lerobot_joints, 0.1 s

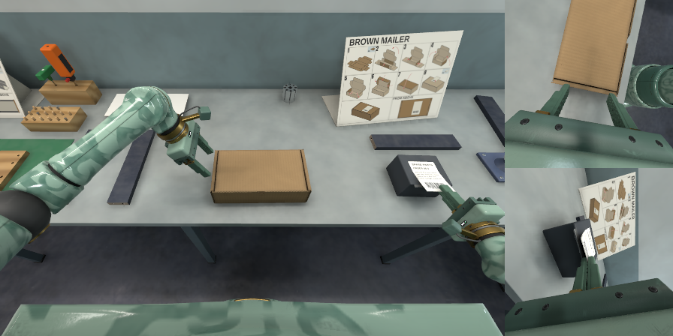R joints 16 84 -73 97 -63 -57 88, 408 -519 91, 97 -3 -25, 25 -1 97, 0. L joints 49 32 -48 93 102 -102 -14, 484 125 122, 0 -42 -91, -100 -1 1, 69. Torso joints 379. Base. Head 0 55. Camera 125 -1 604, 57 0 -82, 0 -100 0
{"right_j1.pos": 16.1, "right_j2.pos": 83.6, "right_j3.pos": -73.3, "right_j4.pos": 96.7, "right_j5.pos": -63.1, "right_j6.pos": -57.4, "right_j7.pos": 87.6, "right_grip.pos": 0, "left_j1.pos": 48.8, "left_j2.pos": 31.8, "left_j3.pos": -48.5, "left_j4.pos": 92.7, "left_j5.pos": 101.7, "left_j6.pos": -102.2, "left_j7.pos": -14.0, "left_grip.pos": 63, "t1.pos": 378.8, "forward.pos": 0.0, "left.pos": 0.0, "turn_left.pos": 0.0, "pan.pos": -0.1, "tilt.pos": 55.1}

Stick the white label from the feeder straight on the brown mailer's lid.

{"right_j1.pos": 16.4, "right_j2.pos": 89.1, "right_j3.pos": -72.4, "right_j4.pos": 102.8, "right_j5.pos": -60.5, "right_j6.pos": -56.0, "right_j7.pos": 85.6, "right_grip.pos": 0, "left_j1.pos": 48.8, "left_j2.pos": 31.8, "left_j3.pos": -48.5, "left_j4.pos": 92.6, "left_j5.pos": 101.7, "left_j6.pos": -102.2, "left_j7.pos": -14.0, "left_grip.pos": 63, "t1.pos": 378.9, "forward.pos": 0.0, "left.pos": 0.0, "turn_left.pos": 0.0, "pan.pos": -0.1, "tilt.pos": 55.0}
